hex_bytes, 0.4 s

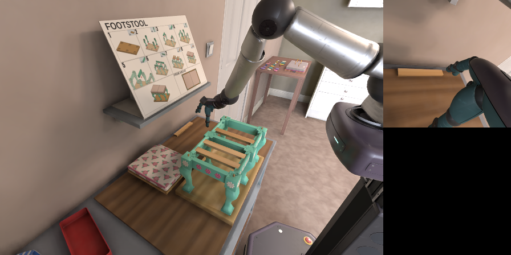R 64 499 853, -21 97 11, -37 -18 91, 96, tips 15 -12 123, 24 105 125, 6 107 125, -10 40 66, -22 39 59. Base. Camera 659, 1 55 84, 100 -1 0

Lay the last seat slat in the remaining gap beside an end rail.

79C98EAEE9167DB4F1000800800800800800800800800800800800800800800800800800800
